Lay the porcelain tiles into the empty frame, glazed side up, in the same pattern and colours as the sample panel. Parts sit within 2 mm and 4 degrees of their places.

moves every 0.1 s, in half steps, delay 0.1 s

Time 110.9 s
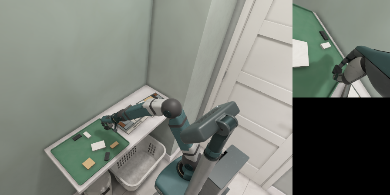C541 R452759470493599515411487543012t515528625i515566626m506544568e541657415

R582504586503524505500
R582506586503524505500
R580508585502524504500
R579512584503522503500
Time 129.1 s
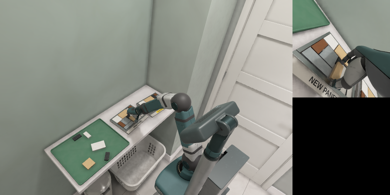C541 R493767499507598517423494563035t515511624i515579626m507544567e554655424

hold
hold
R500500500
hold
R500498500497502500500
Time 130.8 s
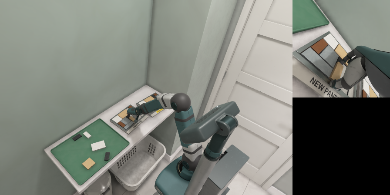C541 R493767499506599515424495565037t515509624i515580626m507544567e553655425

Rt500498500
Rt500501500i500503500m500500502
Ri500502500m500500504
R500492500m500500505
R500480500m500500504
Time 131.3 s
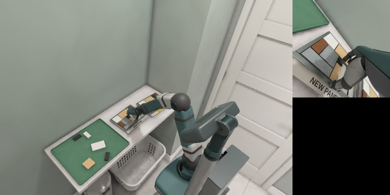C541 R493767499506599515424495565041t515508624i515585626m507544569e553655425

R500476500m500500503
hold
hold
hold
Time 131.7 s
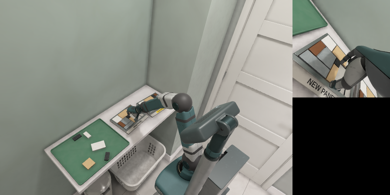C541 R493764499506599515424495565041t515508624i515585626m507544573e555654423

R495488488501496498500t500511500i500490500
R489478473503490497500t500504500i500498500
R477474447504482495500t501505500i501497500m500500498
R465476427505474494500t500503500i500495500m500500501
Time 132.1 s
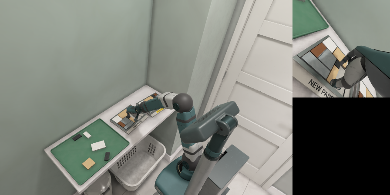C541 R492762496507598516422495563032t515514624i515580626m507544574e556653421

R458482413505470494500i500495500
R456488406507468495500t500503500i500495499
R454494405507466495500t501500500
R454496405507466495500t501504499i501494499m500500498
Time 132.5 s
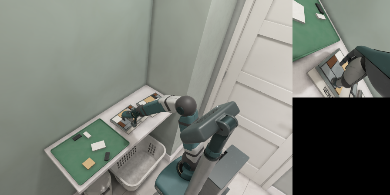C541 R484758480507597522411496545028t515517624i515576626m507543574e557650413

R456498406507466495500t500502500i500499500m499500500
R456500406508466496500t500503500i500498500m500500499
R456504406508466496500t499499501i499502501m500500501
R457506407508466496500t500500501
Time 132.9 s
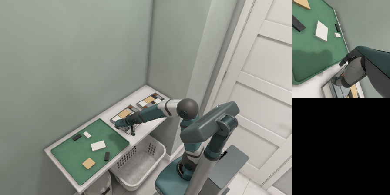C541 R476757461504595530402497522024t515519624i516573625m506543574e558648406

R457506407510466498500
R459508409508466499500
R459512409508466499500
R459518409508466499500
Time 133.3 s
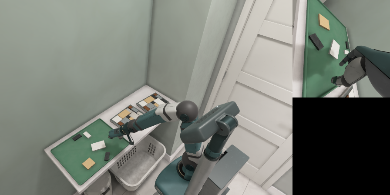C541 R467758443498593537400499497025t515519625i515574626m506543574e556648403

R461524410510468501500
R465530417509470502500t500500499
R473534436506478502500
R483534457504486501500
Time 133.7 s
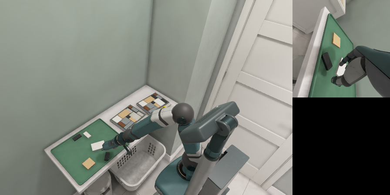C541 R459763426488590542404500473025t515519625i515574626m506543574e551650400

R491522480
R498508490500498500500
hold
hold
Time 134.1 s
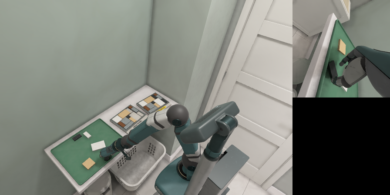C541 R457768420485589543406500467025t515519624i515574626m506543574e546652399

R500510500
R500518500
R500522500
R500516500
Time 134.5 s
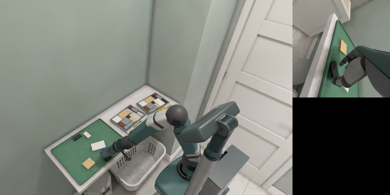C541 R457770420485589542406500467025t515519624i515574626m506543574e545652400

R500510500
hold
hold
hold
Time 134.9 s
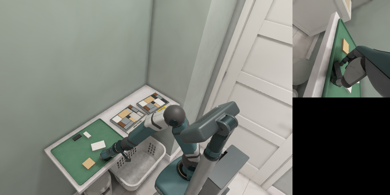C541 R456772420485589542406500467025t515519624i515574626m506543574e543653400

Rt500511501i501488500
hold
Rt500511500i500492499
Rt500501499i500496499
Rt501505498i501493498m500500499
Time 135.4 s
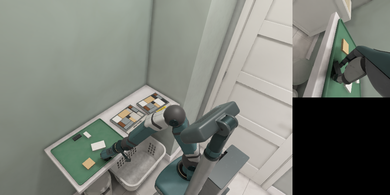C541 R456772420485589542406500467014t515527625i515567626m507544574e543653400

Rm500500497
hold
Rm500500497
Ri500495499m500500497
Rm500500497
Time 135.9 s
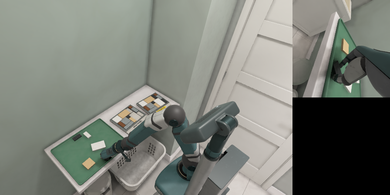C541 R456772420485589542406500467014t515526624i515566626m507544571e543653400

R497500503497504500500t501504499
R494500508491510498500
R492500509485516496500
R494500508481522495500
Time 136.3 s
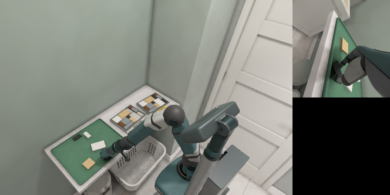C541 R456772421488591539404500472014t515526624i515566626m507544569e542653400

R495500506475528495500
R498500506475530495500
R499500504476530498500
R499500504477530499500
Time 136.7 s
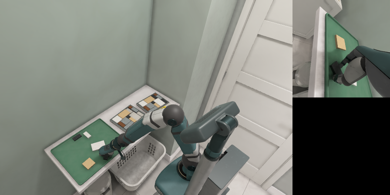C541 R455772422498597525400500491014t515525624i515565626m507544569e542654401

R499500504477530499500
R499500507477530502500
R501500506479532503500
R501500506479532503500
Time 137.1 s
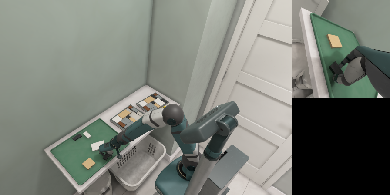C541 R455772422501600509401500514014t515526624i515565626m507544569e541654402

R501500506479532506500
R502500504479532506500
R503500505481530507500
R503500505480530509500
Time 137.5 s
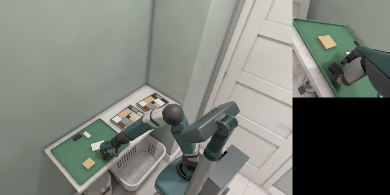C541 R455772422497600493407500536014t515526624i515565625m507544569e542654403

R503502505481530510500
R505502504480530512500
R503502503480530512500
R503502503480530515500
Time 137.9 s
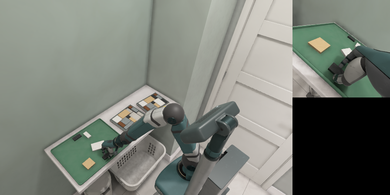C541 R456772422487597480417500556013t515526624i515565625m507544569e542654403

R505502504482528516500
R506502502480528517500
R504502501484522516500
hold
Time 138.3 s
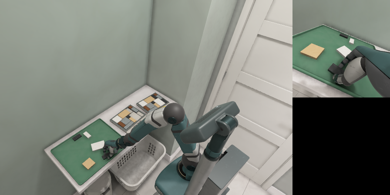C541 R456772422470591471431500572013t515526624i515565625m507544569e543654404

hold
hold
R500500503500500497500t500502500i500498500
R499496502498500496500t499500500i500501500
R499486502502496494500t500498500i500502500
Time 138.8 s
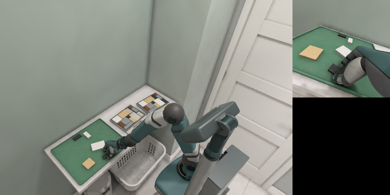C541 R456772422468590470432500573013t515526624i515565626m507544569e542654404

R498476499506490492500t500496500i500504500
R498480499512482489500t500489500i500512500m500500502
R497490497517476486500t500480500i500522500
R494496498518472484500t500484500m500499503
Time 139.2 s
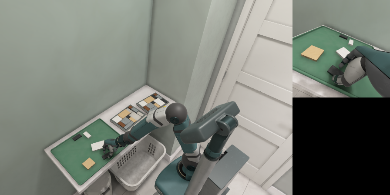C541 R456769422476593473427501569020t515522624i515570626m507544569e545652403

R495498496520470485500m500500504
R495498496520470488500i500503500
R497498495520470488500
R498498496519468490500
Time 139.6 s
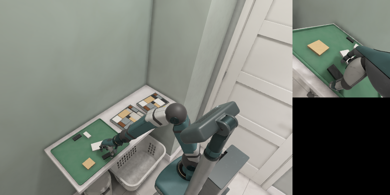C541 R455768422490598483415501552045t515506624i515589626m507543573e545652403

R498498496520468491500
R498498496521468494500
R498500496521468494500
R499500494519470495500
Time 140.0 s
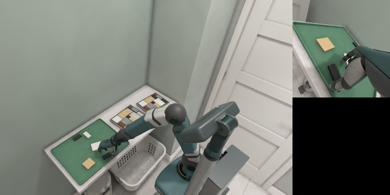C541 R455768422499600497405501531045t515505624i515588626m507544574e544653402

R499500494519470495500
R501500496521468497500
R501500496523468498500
R501500496523470501500
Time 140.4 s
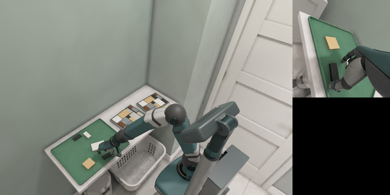C541 R455768422502599512400501509045t515505624i515588626m507544574e544653401

R502500494522470502500
R502500494523470504500
R503500497523470504500
R504502495525472505500
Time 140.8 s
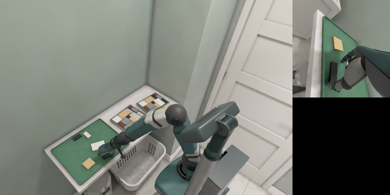C541 R455768421496596529401500486045t515505624i515588626m507544574e545652401

R504502495525472508500
R504502495525474508500
R503502497525476510500
R505502497527476512500
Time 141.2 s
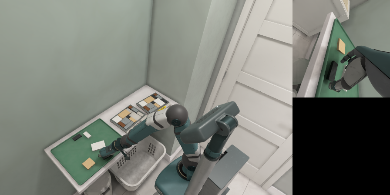C541 R456768421485589543406500466045t515505624i515588626m507544574e545652400

R505504497525478510500
R503502497516486508500
hold
hold
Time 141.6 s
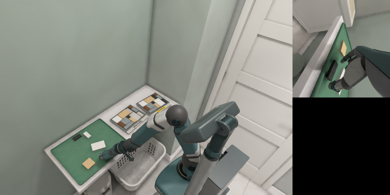C541 R456768421471579554412500453045t515505624i515588626m507544574e545652399

hold
R500510500506496502500
R501518498511492506500
R501522498509494505500
